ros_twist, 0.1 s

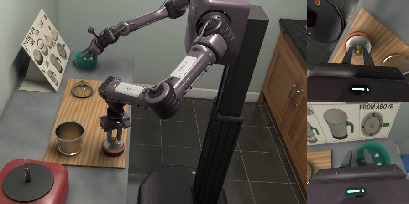R 614 -420 103, 71 -17 -69, -10 -98 14, 34. L 404 203 75, 0 0 -100, 88 47 0, 31. Base. Camera 364 1357 1148, -7 -80 -60, -99 1 10

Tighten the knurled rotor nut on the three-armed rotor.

right_twist: {linear: {x: 0.000, y: 0.000, z: 0.000}, angular: {x: 0.00, y: 0.00, z: 0.00}}
right_gripper: {position: 0.034}
left_twist: {linear: {x: -0.005, y: 0.003, z: -0.002}, angular: {x: 0.00, y: 0.00, z: 2.20}}
left_gripper: {position: 0.031}
cmd_vel: {linear: {x: 0.000, y: 0.000}, angular: {z: 0.00}}
